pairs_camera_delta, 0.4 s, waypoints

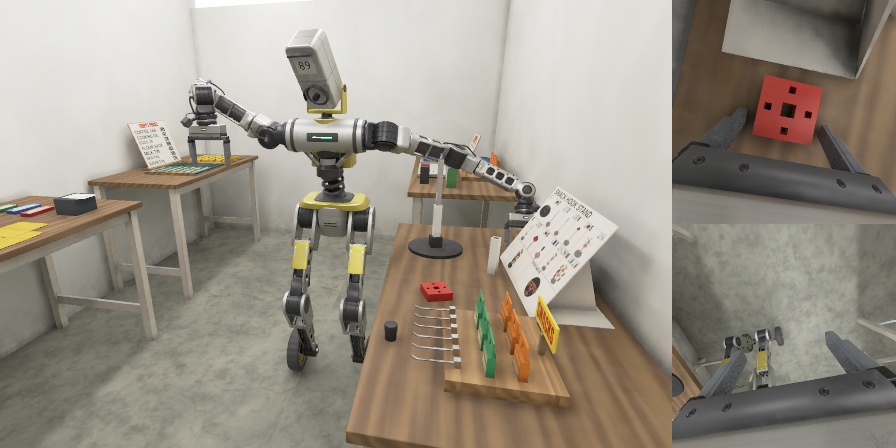R -414 -206 1314, 1 95 31, -97 -6 22, 110. L 688 85 1458, -8 99 -11, -97 -6 23, 99. Base. Camera 1277, -1 -95 -31

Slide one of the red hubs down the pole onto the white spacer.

L: position x=+0 y=+0 z=+0 grip=-38
